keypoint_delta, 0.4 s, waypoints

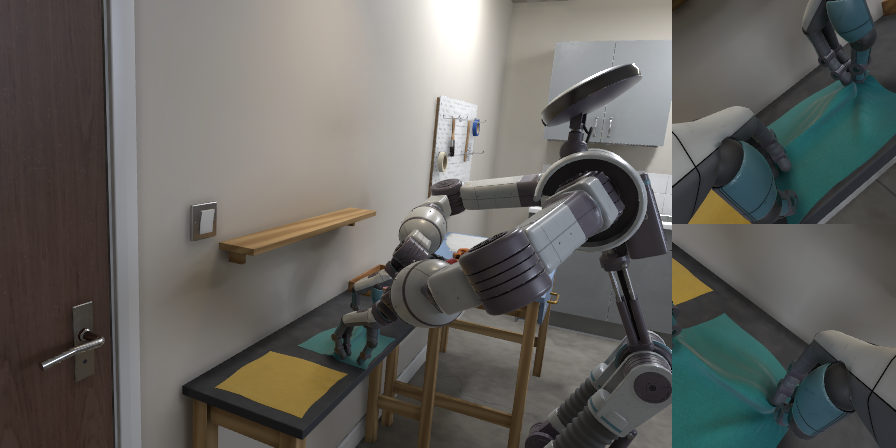R 125 585 1491, -2 100 1, -93 -2 37, 0, tips 21 49 152, 31 65 154, 6 64 154. L 86 613 1296, -11 99 8, 78 14 -60, 27, tips 22 -36 152, 30 -84 155, 6 -83 155. Base. Camera 1437, 1 19 98, 100 -6 0

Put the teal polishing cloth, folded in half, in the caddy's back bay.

R500500500t504526489i498483492m501492496 L493493503510501492495500504t501509501i500500500m500500500 B500500500
